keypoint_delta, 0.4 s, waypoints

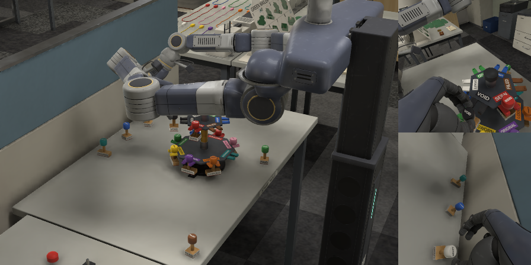R -169 905 1931, -16 97 18, -74 0 -67, 40, tips 15 19 125, 24 74 125, 7 74 125, -10 40 66, -21 39 59. L -74 816 1660, 34 91 -22, -55 0 -83, 17, tips 15 -30 124, 25 -62 126, 6 -62 125, -10 -43 56, -22 -42 51. Base. Camera 1005, 0 47 88, 100 -1 0

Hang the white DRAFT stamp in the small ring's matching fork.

R497522504489501491508500506t500507500i500495500m500495500r500500500l500500500 L512500501508499513492499488t502486496i498508498m500504498r500501500l501501501 B500500500
